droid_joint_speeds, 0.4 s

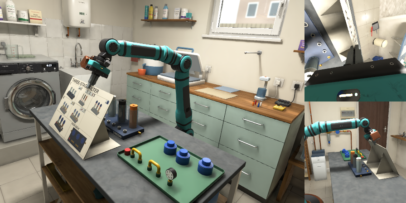R joints -32 8 78 3 65 83, 716 421 1117, 39 31 -87, 69 53 50, 3. Base. Camera 528 1410 1378, -13 -94 -31, -99 11 7

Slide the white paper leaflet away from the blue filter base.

[-0.01, 0.06, -0.09, -0.01, 0.01, 0.04, 1.00, 0.000, 0.000, 0.000]
